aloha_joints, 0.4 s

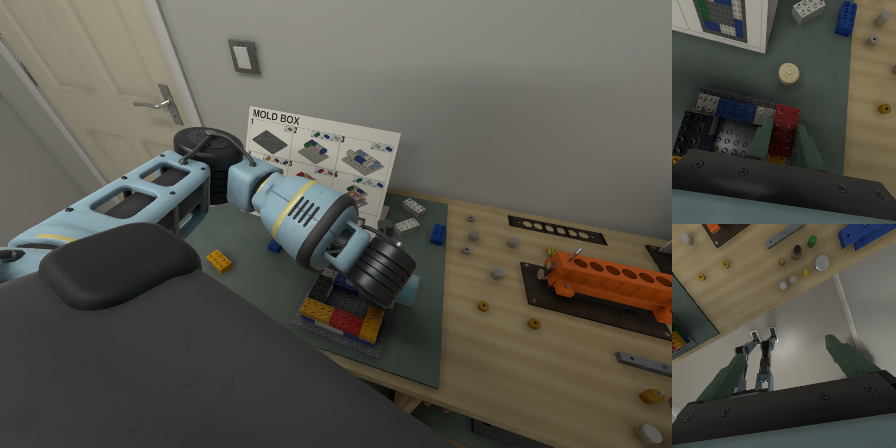R joints 129 68 -87 119 -70 107 -126, 368 -330 332, 0 0 -100, 0 -100 0, 110. L joints 97 33 -102 125 47 -89 -73, 428 124 88, 46 9 -88, 18 -98 0, 30. Torso joints 480. Base. Head 33 45. Camera 129 44 564, 59 38 -71, 54 -84 0
[1.701, 0.575, -1.784, 2.182, 0.820, -1.547, -1.268, 0.28, 2.248, 1.189, -1.515, 2.075, -1.228, 1.859, -2.201, 1.00, 0.480, 0.000, 0.000, 0.000, 0.576, 0.787]

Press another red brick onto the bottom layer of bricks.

[1.657, 0.565, -1.815, 2.154, 0.759, -1.519, -1.255, 0.00, 2.248, 1.189, -1.515, 2.075, -1.228, 1.859, -2.201, 1.00, 0.480, 0.000, 0.000, 0.000, 0.576, 0.787]
